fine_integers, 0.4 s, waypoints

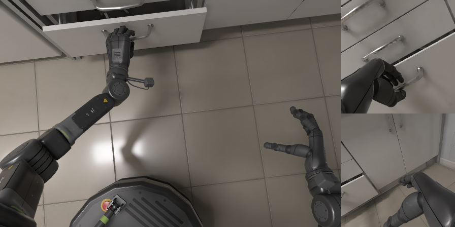R 603 -61 541, 0 78 -63, 100 -1 -2, 96, tips 15 -12 123, 21 106 124, 4 106 125, -13 107 122, -28 104 102. L 587 469 372, 57 29 -76, -55 -55 -63, 17, tips 15 -27 124, 23 -59 126, 4 -59 124, -12 -59 122, -27 -61 109. Camera 395 133 1256, 8 8 -99, 62 -79 -1
60307,-6055,54058,-17064,-16714,-7912,9600,1492,-1201,12307,2112,10563,12425,394,10631,12533,-1256,10666,12163,-2814,10435,10223,58745,46922,37199,-23012,10539,-5745,1694,1470,-2695,12435,2302,-5859,12550,413,-5918,12386,-1245,-5881,12167,-2717,-6112,10923

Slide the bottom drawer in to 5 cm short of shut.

60324,-6024,54083,-17062,-16720,-7926,9600,1492,-1200,12307,2112,10562,12425,393,10631,12533,-1256,10666,12164,-2815,10434,10224,54717,44440,41303,-23155,10589,-5749,5165,1521,-1293,12483,2130,-8008,12494,411,-7903,12569,-1245,-8018,12176,-2735,-8201,10944
